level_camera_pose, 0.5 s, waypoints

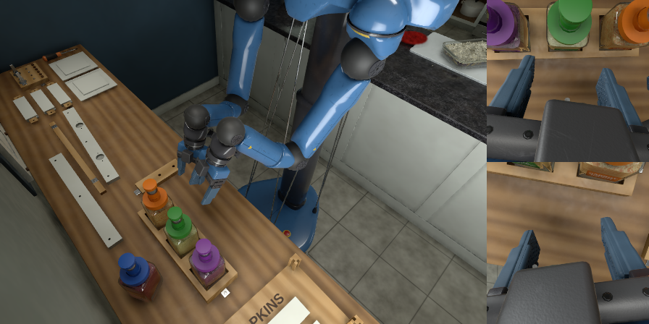R -167 840 606, -16 94 -30, -89 0 46, 70. L -118 757 491, -41 88 -25, -52 -1 85, 71. Base. Camera 1913, 1 78 62, 100 -1 0
R458710402484594470411500546070 L471689373459588475448499585071 B500500500

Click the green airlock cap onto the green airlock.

done
